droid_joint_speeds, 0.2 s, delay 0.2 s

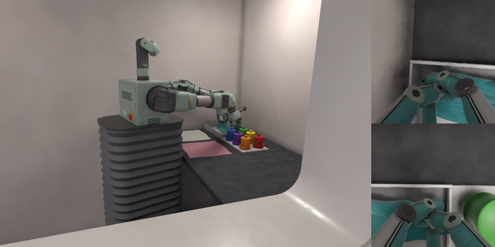R joints 85 -4 -94 43 -137 80 -17, 725 13 936, 46 -4 -89, -61 -74 -28, 16, tips 0 8 142, -24 -7 130, -13 8 141. L joints 93 13 -120 42 -110 62 -53, 776 229 937, 47 18 -86, 30 -95 -3, 10, tips 0 -1 143, -21 12 129, -6 -11 142. Torso joints 390. Base. Camera -479 -1257 1396, 50 83 -24, 86 -52 1

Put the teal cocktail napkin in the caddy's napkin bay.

[0.00, 0.00, 0.00, 0.00, 0.00, 0.00, 0.00, 0.89, 0.000, 0.000, 0.000, 0.000, 0.000, 0.000, 0.000, 0.000, 0.000, 0.01, 0.00, 0.00, 0.02, -0.01, 0.00, 0.01, 0.91, 0.000, 0.000, 0.000, 0.000, 0.000, 0.000, 0.000, 0.000, 0.000, 0.000, 0.000, 0.000, 0.00]
